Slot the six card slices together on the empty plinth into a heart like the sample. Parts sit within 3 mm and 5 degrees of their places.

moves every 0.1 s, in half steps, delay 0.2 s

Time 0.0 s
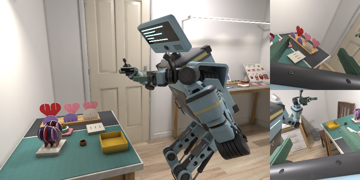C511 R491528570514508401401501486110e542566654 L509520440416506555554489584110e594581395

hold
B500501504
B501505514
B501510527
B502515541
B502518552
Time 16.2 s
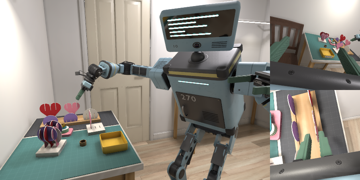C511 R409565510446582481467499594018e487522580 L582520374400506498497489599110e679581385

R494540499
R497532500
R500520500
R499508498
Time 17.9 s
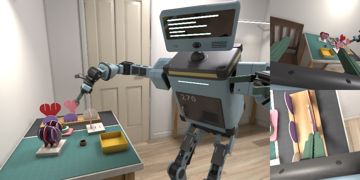C511 R408567509446582481466499594001e487521579 L582520374400506498497489599110e679581385

R530450469500464500500
R533466470500462500500
R533474470500462500500
R533480470499464498500
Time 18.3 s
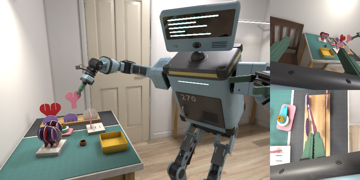C511 R414553504451582469445499584001e488520581 L582520374400506498497489599110e679581385

R533484470499464498500
R534486472500464500500e500502500
R534486472500462500500e499502498
R534488472500462500500e497498495
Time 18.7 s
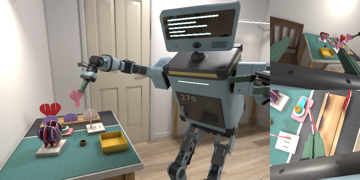C511 R421549497462582457424499565001e488519581 L582520374400506498497489599110e679581385

R534486472500462500500
R534486472499464498500
R535486473499464498500
R535488473500462500500
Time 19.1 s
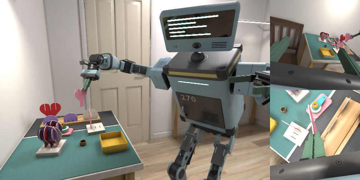C511 R429546491476582448409499542001e488519580 L582520374400506498497489599110e679581385

R535490473500462500500
R535492473500464500500
R535496473500464500500
R535500473499462498500
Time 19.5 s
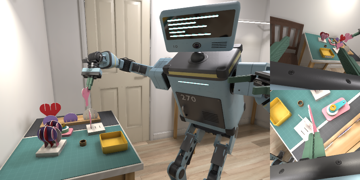C511 R435544486489582444402499518001e486516578 L582520374400506498497489599110e679581385

R534506476499462498500
R534514476500464500500
R534532476500464500500
R536554478500464500500
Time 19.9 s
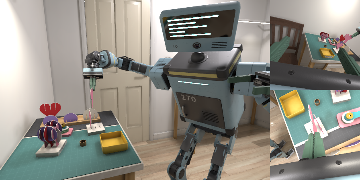C511 R443544480506582443400500490001e485512574 L582520374400506498497489599110e679581385

R526576484499472498500e487518485
R513594491500486500500e489526491
R505590497500494500500e493524497
R503566500e497520502
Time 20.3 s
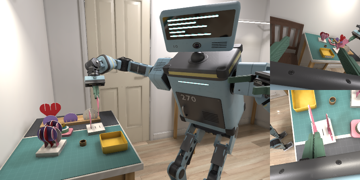C511 R450557475521582446406500465001e482513570 L582520374400506498497489599110e679581385

R501540502e498512501
hold
hold
R500498500
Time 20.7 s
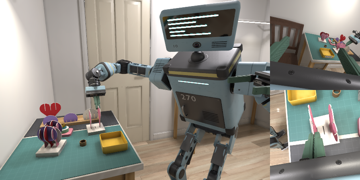C511 R451570475521582446407500463001e481517569 L582521374400506498497489599110e678581385

hold
R498502501
R497502502
R497502502
R498504501
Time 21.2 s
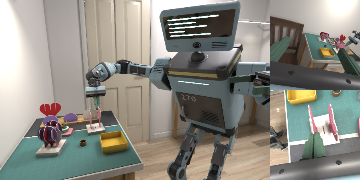C511 R451570475521582446407500463001e481518569 L582520374400506498497489599110e679581385

R498506501
R500506500
R500508500
R500510500
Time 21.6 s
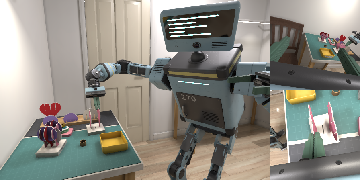C511 R450571476521582446407500463001e481518569 L582520374400506498497489599110e679581385

R500512500
R500512500
R502510499501502502500
hold
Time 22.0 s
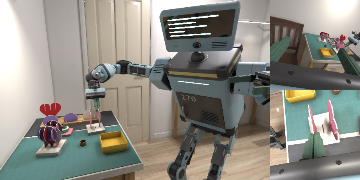C511 R450573476521582446407500463001e481518569 L582520374400506498497489599110e679581385

R500502500500500500500
hold
hold
R500502500500500500517
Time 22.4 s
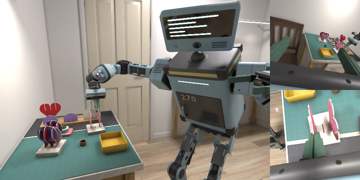C511 R450574476521582446407500464001e481518569 L582520374400506498497489599110e679581385

hold
hold
hold
R498488501
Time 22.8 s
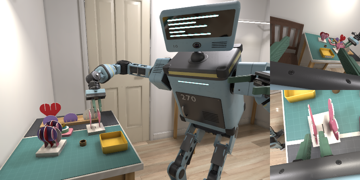C511 R450574476521582446407500464018e481518569 L582520374400506498497489599110e679581385

R498470504500502500500
R484456509500510500500
R464454515500522500500
R449466518500532500500
